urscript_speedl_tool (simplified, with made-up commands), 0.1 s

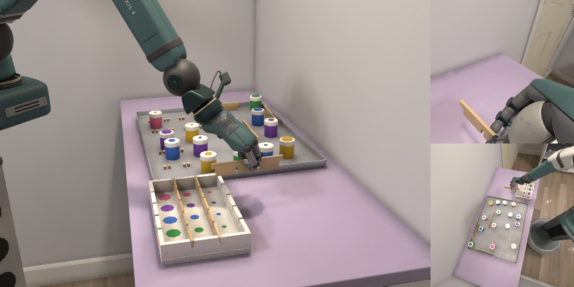R 71 414 933, 33 87 36, 56 13 -82, 1, tips 13 28 126, 20 47 120, 5 42 113. Base. Camera 504, -1 37 93, 100 2 0

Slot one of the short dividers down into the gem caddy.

speedl(in_tool([-0.196, -0.085, -0.077, -0.01, -0.11, 0.08]), a=5)
rq_move(254)
set_thumb([0.000, 0.000, 0.000])
set_index([0.000, 0.000, 0.000])
set_middle([0.000, 0.000, 0.000])
set_base([0.000, 0.000, 0.00])
